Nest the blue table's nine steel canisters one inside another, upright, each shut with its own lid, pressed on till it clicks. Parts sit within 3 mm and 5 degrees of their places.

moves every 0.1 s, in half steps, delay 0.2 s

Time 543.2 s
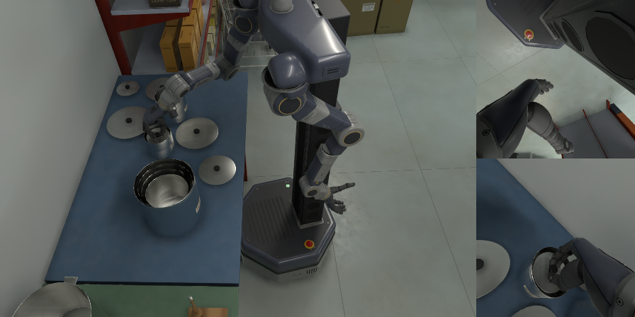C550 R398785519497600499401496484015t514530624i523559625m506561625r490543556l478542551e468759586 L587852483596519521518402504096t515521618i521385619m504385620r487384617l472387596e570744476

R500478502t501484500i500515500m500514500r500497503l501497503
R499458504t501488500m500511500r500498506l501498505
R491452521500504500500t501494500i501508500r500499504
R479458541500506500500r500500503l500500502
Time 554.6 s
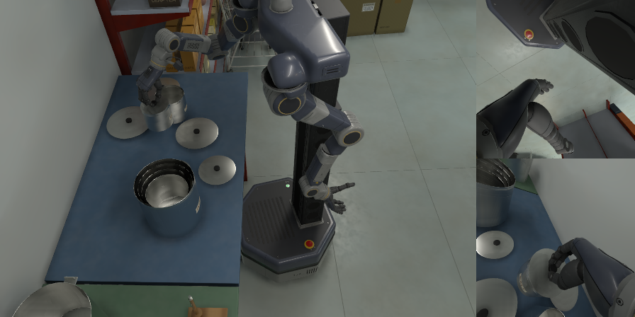C550 R401749538497600498422496438012t514533624i524559625m506561625r490543556l478542550e459745606 L587852483596519521518402504096t515521618i521385619m504385620r487384617l472387596e570744476

R512480585e542502531
R514494581e547508524
R513504575e549510518
R510508563e544510511
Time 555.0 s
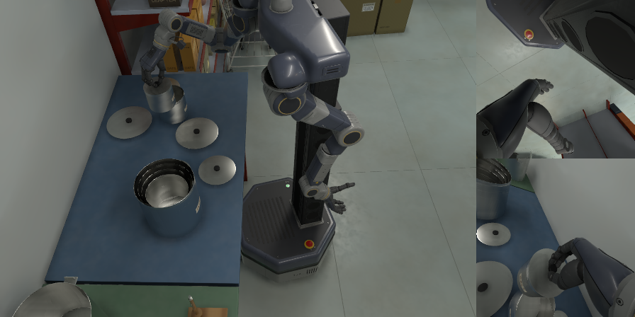C550 R403744554497600497422496438012t514533624i524559625m506561625r490543556l478542550e468745612 L587852483596519521518402504096t515521618i521385619m504385620r487384617l472387596e570744476

R508508551e535508506
R507508537e525506505
R505504526
R503500512
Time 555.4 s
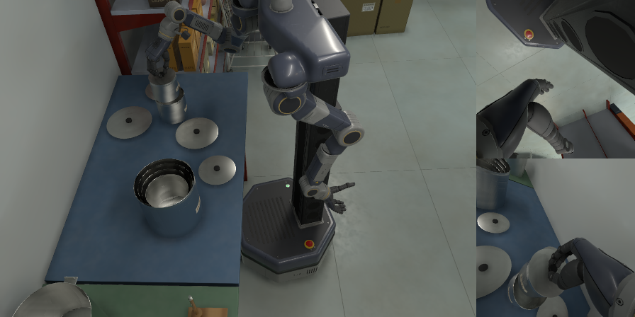C550 R406747568497600497422496438012t514533624i524559625m506561625r490543556l478542550e477748614 L587852483596519521518402504096t515521618i521385619m504385620r487384617l472387596e570744476

hold
hold
hold
hold
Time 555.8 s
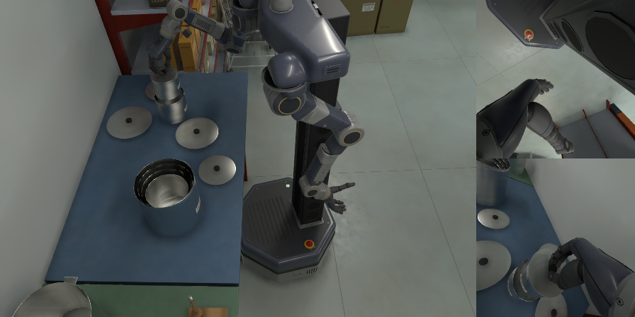C550 R406747570497600498422496437012t514533624i524559625m506561625r490543556l478542550e478748614 L587852483596519521518402504096t515521618i521385619m504385620r487384617l472387596e570744476

hold
R502498498
hold
hold
